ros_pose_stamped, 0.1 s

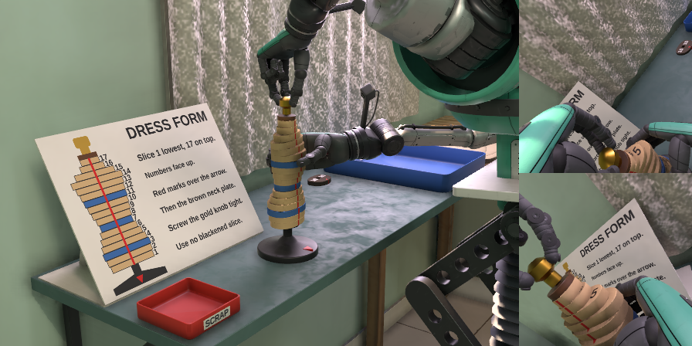R 404 104 189, -2 99 -17, 100 2 -1, 51, tips 15 13 124, 21 79 125, 4 79 125, -12 79 121, -27 78 109. L 407 93 303, 1 3 -100, -94 33 0, 19, tips 14 -30 124, 23 -63 126, 5 -65 125, -10 -43 56, -22 -42 51. Camera -295 1054 496, 60 -75 -27, -78 -62 -2
right_pose: {position: {x: 0.4038, y: 0.1036, z: 0.1892}, orientation: {x: -0.537, y: -0.543, z: -0.451, w: 0.462}}
right_gripper: {position: 0.0509}
right_thumb: {thumb_x: 0.0151, thumb_y: 0.0131, thumb_z: 0.1240}
right_index: {index_x: 0.0210, index_y: 0.0787, index_z: 0.1254}
right_middle: {middle_x: 0.0037, middle_y: 0.0794, middle_z: 0.1249}
right_ring: {ring_x: -0.0121, ring_y: 0.0787, ring_z: 0.1212}
right_little: {little_x: -0.0266, little_y: 0.0775, little_z: 0.1088}
left_pose: {position: {x: 0.4066, y: 0.0931, z: 0.3032}, orientation: {x: -0.579, y: 0.815, z: 0.009, w: 0.011}}
left_gripper: {position: 0.0186}
left_thumb: {thumb_x: 0.0138, thumb_y: -0.0305, thumb_z: 0.1240}
left_index: {index_x: 0.0233, index_y: -0.0629, index_z: 0.1255}
left_middle: {middle_x: 0.0052, middle_y: -0.0653, middle_z: 0.1254}
left_ring: {ring_x: -0.0105, ring_y: -0.0433, ring_z: 0.0557}
left_little: {little_x: -0.0218, little_y: -0.0419, little_z: 0.0506}

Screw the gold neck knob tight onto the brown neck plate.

right_pose: {position: {x: 0.4038, y: 0.1037, z: 0.1887}, orientation: {x: -0.537, y: -0.543, z: -0.451, w: 0.462}}
right_gripper: {position: 0.0364}
right_thumb: {thumb_x: 0.0145, thumb_y: 0.0338, thumb_z: 0.1204}
right_index: {index_x: 0.0202, index_y: 0.0680, index_z: 0.1241}
right_middle: {middle_x: 0.0047, middle_y: 0.0726, middle_z: 0.1239}
right_ring: {ring_x: -0.0122, ring_y: 0.0768, ring_z: 0.1217}
right_little: {little_x: -0.0277, little_y: 0.0757, little_z: 0.1098}
left_pose: {position: {x: 0.4057, y: 0.0930, z: 0.3029}, orientation: {x: -0.389, y: 0.921, z: 0.002, w: 0.013}}
left_gripper: {position: 0.0035}
left_thumb: {thumb_x: 0.0160, thumb_y: -0.0506, thumb_z: 0.1173}
left_index: {index_x: 0.0220, index_y: -0.0533, index_z: 0.1225}
left_middle: {middle_x: 0.0052, middle_y: -0.0534, middle_z: 0.1206}
left_ring: {ring_x: -0.0102, ring_y: -0.0428, ring_z: 0.0559}
left_little: {little_x: -0.0213, little_y: -0.0419, little_z: 0.0506}
